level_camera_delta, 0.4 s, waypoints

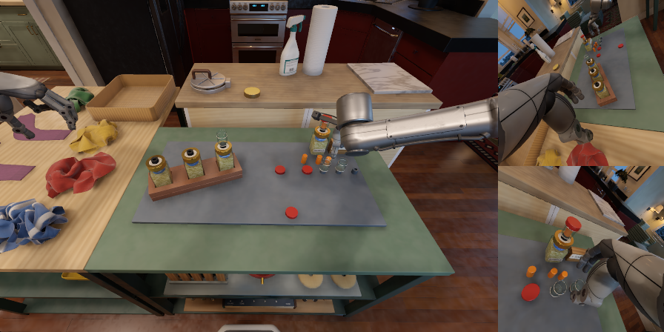R 300 467 534, 1 100 1, 56 -1 83, 49, tips 13 18 134, 26 83 135, 7 83 135, -11 44 71. L -479 294 410, 0 100 0, -85 0 -53, 67, tips 12 -9 134, 25 -93 136, 7 -93 135, -11 -43 71. Base. Head 0 46. Camera 599, 0 72 69, 100 0 0

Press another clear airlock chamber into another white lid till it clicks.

R546518500500500500499t500500500i500500500r500500500 L500500500500500500501t500500500i500499500m499499500r500499500 B500500500
